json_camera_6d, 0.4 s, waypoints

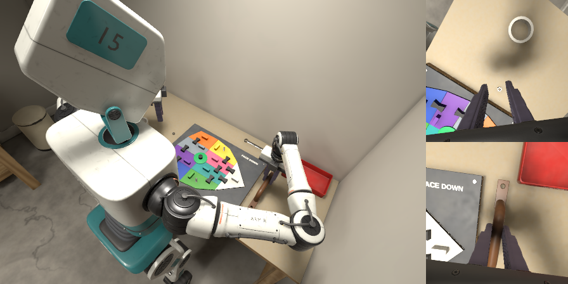R 238 161 951, -5 65 76, 81 48 -35, 20. L -254 -126 1065, -5 64 76, -13 -76 63, 36. Base. Camera 882, 5 -64 -76
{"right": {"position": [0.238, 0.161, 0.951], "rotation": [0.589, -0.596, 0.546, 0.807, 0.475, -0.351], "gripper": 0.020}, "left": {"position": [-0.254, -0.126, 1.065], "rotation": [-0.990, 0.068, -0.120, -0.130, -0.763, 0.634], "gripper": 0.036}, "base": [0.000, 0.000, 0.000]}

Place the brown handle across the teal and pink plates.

{"right": {"position": [0.238, 0.150, 0.939], "rotation": [0.589, -0.596, 0.546, 0.807, 0.475, -0.351], "gripper": 0.000}, "left": {"position": [-0.254, -0.126, 1.065], "rotation": [-0.990, 0.068, -0.120, -0.130, -0.763, 0.634], "gripper": 0.036}, "base": [0.000, 0.000, 0.000]}
